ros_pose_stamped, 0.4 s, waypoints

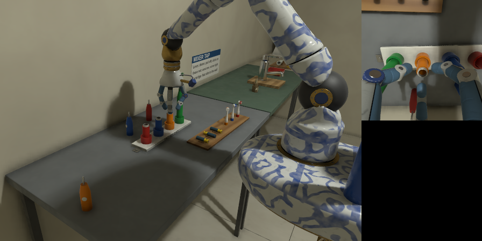R 546 -59 898, 0 -1 -100, 56 83 -1, 38, tips 0 -27 146, 24 13 146, -23 13 147. Base. Camera 41 739 1274, 46 -79 -41, -86 -51 4
pose: {position: {x: 0.5463, y: -0.0589, z: 0.8985}, orientation: {x: 0.290, y: 0.957, z: -0.006, w: 0.000}}
gripper: {position: 0.0376}
thumb: {thumb_x: 0.0000, thumb_y: -0.0265, thumb_z: 0.1461}
index: {index_x: 0.0236, index_y: 0.0134, index_z: 0.1462}
middle: {middle_x: -0.0232, middle_y: 0.0133, middle_z: 0.1466}
base: {forward: 0.0000, left: 0.0000, turn_left: 0.000}

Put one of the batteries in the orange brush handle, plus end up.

pose: {position: {x: 0.5053, y: -0.0701, z: 0.9332}, orientation: {x: 0.222, y: 0.975, z: -0.007, w: -0.001}}
thumb: {thumb_x: 0.0000, thumb_y: -0.0263, thumb_z: 0.1461}
index: {index_x: 0.0237, index_y: 0.0135, index_z: 0.1461}
middle: {middle_x: -0.0225, middle_y: 0.0136, middle_z: 0.1466}
